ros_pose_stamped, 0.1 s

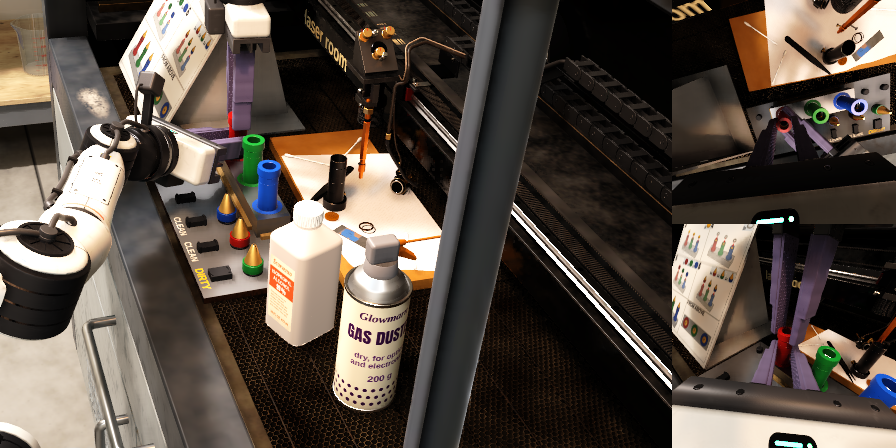R 449 359 56, 51 80 -32, 84 -54 0, 24. L 448 357 99, 0 0 -100, 30 -95 0, 28. Base. Camera 559 -793 726, 2 82 -57, 100 3 8
right_pose: {position: {x: 0.4493, y: 0.3592, z: 0.0564}, orientation: {x: -0.714, y: -0.389, z: -0.511, w: 0.281}}
right_gripper: {position: 0.0237}
left_pose: {position: {x: 0.4480, y: 0.3572, z: 0.0989}, orientation: {x: 0.989, y: 0.151, z: 0.000, w: 0.001}}
left_gripper: {position: 0.0277}
base: {forward: 0.0000, left: 0.0000, turn_left: 0.000}

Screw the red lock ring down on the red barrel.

right_pose: {position: {x: 0.4488, y: 0.3595, z: 0.0565}, orientation: {x: -0.713, y: -0.390, z: -0.510, w: 0.280}}
right_gripper: {position: 0.0095}
left_pose: {position: {x: 0.4479, y: 0.3572, z: 0.0991}, orientation: {x: 0.998, y: -0.058, z: 0.000, w: 0.001}}
left_gripper: {position: 0.0177}
